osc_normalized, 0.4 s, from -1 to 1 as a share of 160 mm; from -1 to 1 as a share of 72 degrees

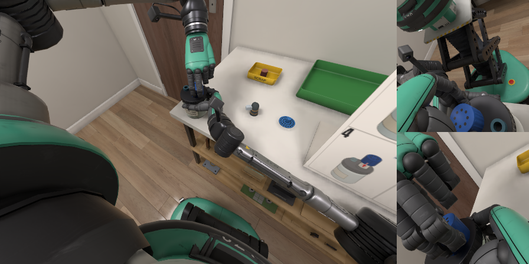R 466 226 70, 20 95 -24, 98 -21 1, 84, tips 16 -3 124, 21 100 126, 4 91 126, -13 92 122, -28 94 107. L 462 211 117, -1 0 -100, 88 47 -1, 33, tips 17 -23 124, 23 -70 125, 5 -70 125, -10 -43 56, -22 -42 51. Base. Head 26 46. Camera 165 35 395, 45 30 -84, 42 -90 -10

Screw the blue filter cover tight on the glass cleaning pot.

[0.002, 0.001, 0.005, 0.000, 0.000, 0.000, -0.70, -0.010, -0.328, 0.044, 0.001, 0.113, -0.015, -0.002, 0.080, 0.008, -0.001, 0.021, -0.001, 0.000, 0.000, 0.000, 0.001, 0.000, 0.006, 0.000, 0.000, 0.000, 0.38, 0.009, 0.279, 0.125, 0.017, -0.151, 0.050, -0.003, -0.141, 0.058, 0.000, 0.000, 0.000, 0.000, 0.000, 0.000, 0.000, 0.000, 0.000, 0.000, 0.000]
